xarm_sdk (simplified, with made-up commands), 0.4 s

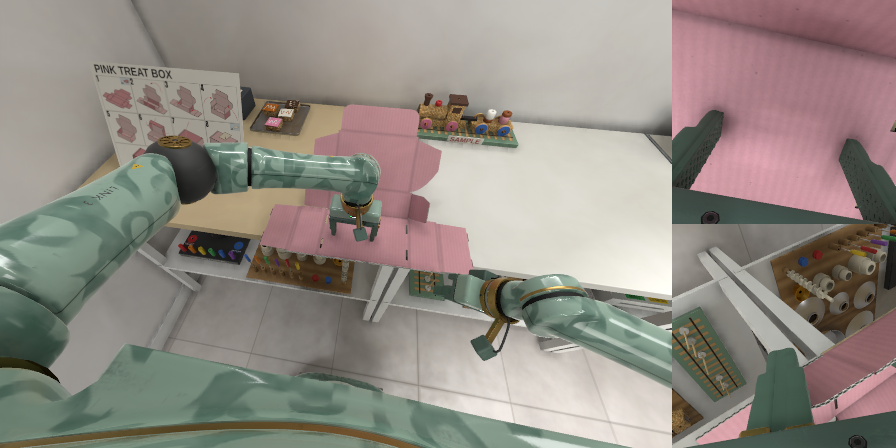R 361 -179 820, 34 39 -85, 1 91 42, 0. L 491 26 795, 2 0 -100, 2 100 0, 90. Base. Head 10 55. Camera 148 13 1331, 56 10 -82, 17 -99 0
right.set_servo_cartesian([361.4, -179.0, 820.0, 153.9, 17.8, 170.9])
right.set_gripper_position(0)
left.set_servo_cartesian([491.5, 26.1, 794.9, 180.0, 1.0, 179.1])
left.set_gripper_position(693)
base.move(0.0, 0.0, 0.0)
head.move(9.7, 55.4)

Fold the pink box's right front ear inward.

right.set_servo_cartesian([399.4, -177.2, 821.9, 153.9, 17.8, 171.9])
right.set_gripper_position(2)
left.set_servo_cartesian([488.0, 24.6, 785.7, 180.1, 0.6, 179.1])
base.move(0.1, 0.0, 0.0)
